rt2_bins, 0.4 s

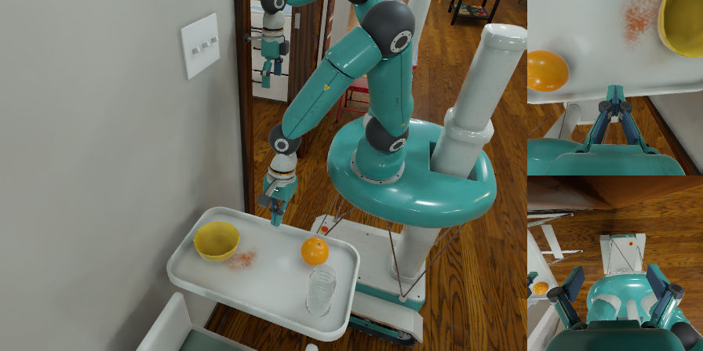R 433 75 997, 0 0 -100, 0 -100 0, 96. L 275 455 793, 1 13 -99, 99 -13 -1, 0. Camera 95 1013 1415, 28 -72 -63, -93 -37 0

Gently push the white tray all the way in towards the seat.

0 128 128 128 128 128 128 0 123 125 116 130 127 151 255
